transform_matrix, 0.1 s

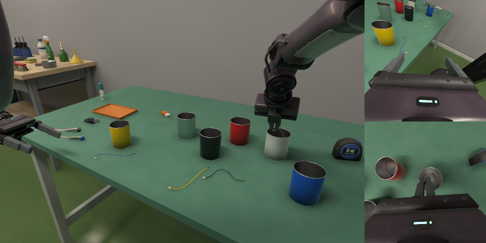R 516 -593 108, 47 -24 -85, -45 -90 0, 5. L 467 106 104, -18 -91 -38, -98 14 14, 110. Camera -130 -308 421, 91 0 -41, -1 -100 -3
right matrix: 0.762 -0.446 0.470 0.516 -0.378 -0.895 -0.236 -0.593 0.526 0.002 -0.850 0.108; gripper: 0.005
left matrix: 0.073 -0.980 -0.184 0.467 -0.398 0.141 -0.907 0.106 0.915 0.140 -0.380 0.104; gripper: 0.110

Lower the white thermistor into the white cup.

right matrix: 0.761 -0.446 0.472 0.516 -0.377 -0.895 -0.238 -0.606 0.528 0.003 -0.849 0.094; gripper: 0.000
left matrix: 0.072 -0.980 -0.184 0.467 -0.397 0.141 -0.907 0.106 0.915 0.139 -0.379 0.103
